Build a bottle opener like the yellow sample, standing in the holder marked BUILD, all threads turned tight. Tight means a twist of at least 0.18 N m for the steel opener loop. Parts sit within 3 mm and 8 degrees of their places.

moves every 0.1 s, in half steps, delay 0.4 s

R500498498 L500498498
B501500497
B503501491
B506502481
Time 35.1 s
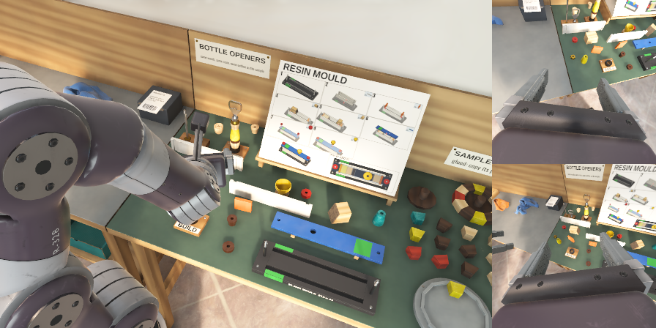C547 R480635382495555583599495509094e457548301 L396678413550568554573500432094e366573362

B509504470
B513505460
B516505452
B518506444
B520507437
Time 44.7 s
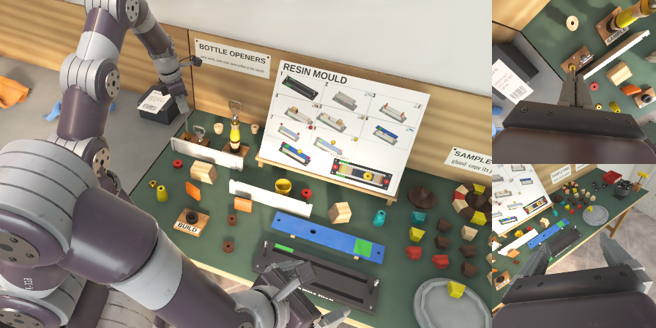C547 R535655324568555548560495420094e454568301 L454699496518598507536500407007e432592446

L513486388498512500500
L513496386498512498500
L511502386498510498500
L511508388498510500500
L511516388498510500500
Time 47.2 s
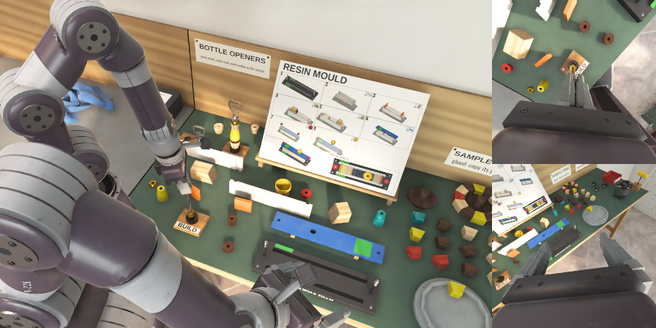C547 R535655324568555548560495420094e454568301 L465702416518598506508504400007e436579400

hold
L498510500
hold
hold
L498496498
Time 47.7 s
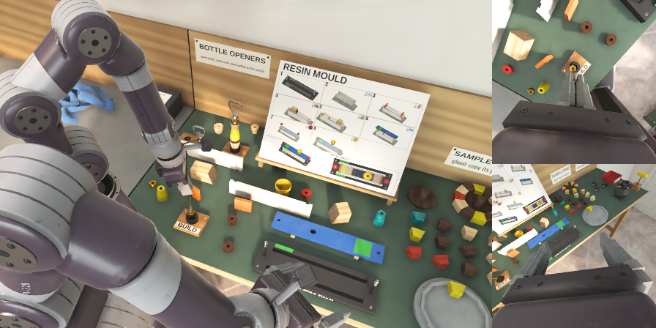C547 R535655323568555548560495420094e455568301 L465703416519598507508505400007e435581400

L498486500
L500484502
hold
hold
hold
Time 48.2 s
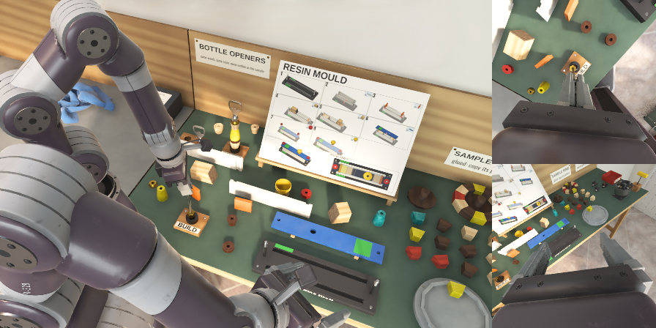C547 R535655324568555548560495420094e454568301 L465702416518598506508505400007e436580400

L500500498497498496500
L502504498493498495500
L500508498
L498510498
L500510500
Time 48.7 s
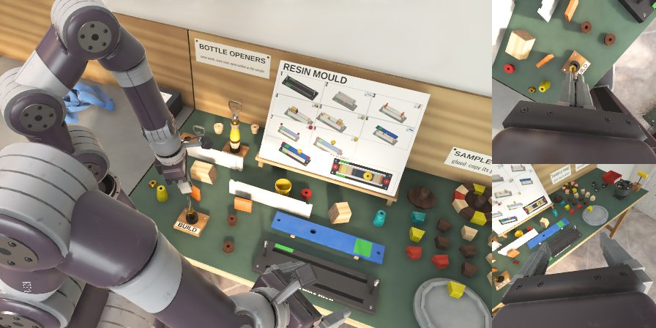C547 R535655324568555548560495420094e454568301 L465701416518598506508505400007e435579400

L500510500
L500506500
hold
hold
hold
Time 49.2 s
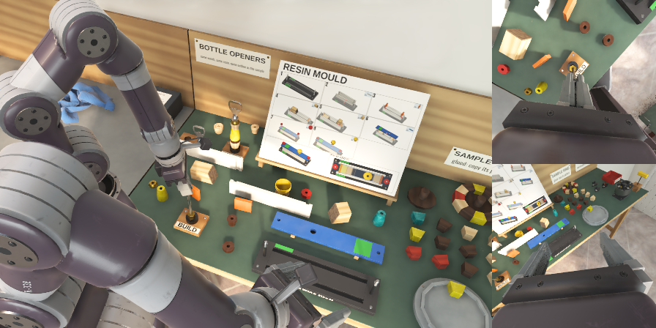C547 R535655324568555548560495420094e454568301 L465703416520598503509501400007e434582400

L500506500
L500514500
hold
L498502500
hold
hold
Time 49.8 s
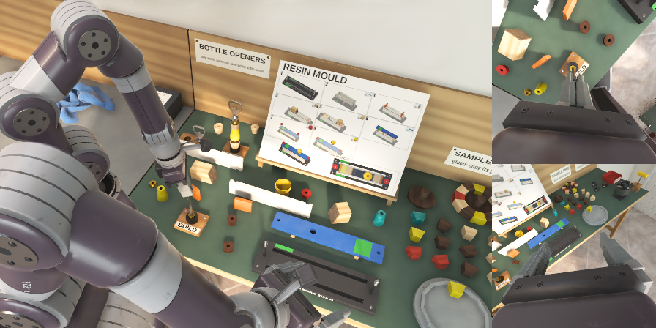C547 R535655324568555548560495420094e454568301 L465705416520598503509502400007e435583400

hold
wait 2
L498500500
hold
hold
L498500500498500500527
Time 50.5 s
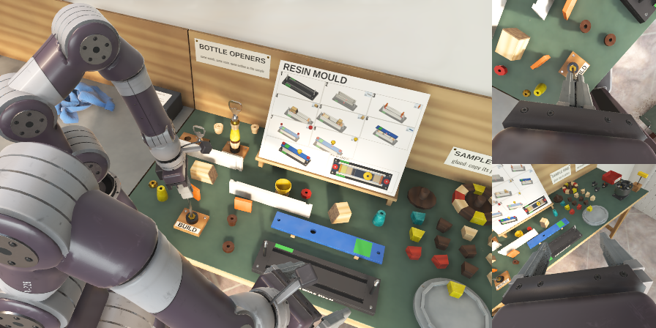C547 R535655324568555548560495420094e454568301 L465706416520598503509501400007e434585400

L498494500
L494466503
L492440512
L498438541502502498500
L507450572501504496500
